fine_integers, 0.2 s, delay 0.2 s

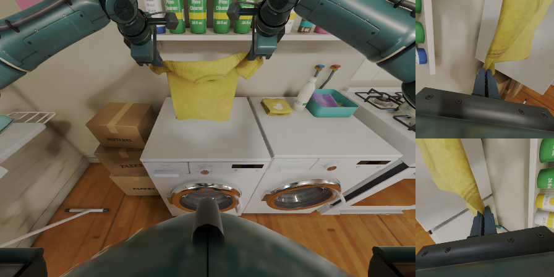R 613 -142 1233, 71 -1 -70, 70 -1 71, 2. L 613 162 1215, 70 -3 -71, -71 1 -70, 3. Base. Head 0 45. Camera 111 0 1358, 71 0 -71, 0 -100 0
61298,-14239,123319,17689,17414,7221,247,61255,16159,121515,-17566,17909,-7483,273,0,0,0,-4,7844

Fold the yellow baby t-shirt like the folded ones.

64389,-14085,121954,17671,17248,7076,0,64359,16097,119518,-17493,17990,-7732,0,-9,4,0,1,7843
